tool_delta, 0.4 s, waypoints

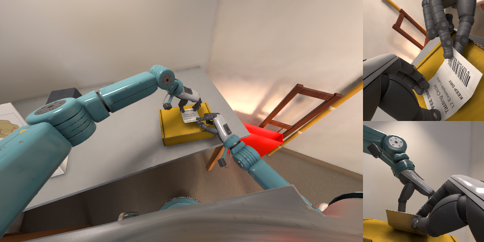R 74 439 313, -75 41 53, 0 -79 62, 0, tips 16 38 125, 17 50 125, 6 45 63. L 37 459 388, -1 100 8, -97 1 -24, 39, tips 15 -18 124, 21 -71 125, 4 -71 125. Base. Head -10 55. Camera 552, 0 82 57, 100 0 0

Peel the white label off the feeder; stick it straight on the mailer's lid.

R500506500500500500500t500495499i499512500m500500501 L501502514499500499485t501495500i500501500m500499499 B500501500 E505499
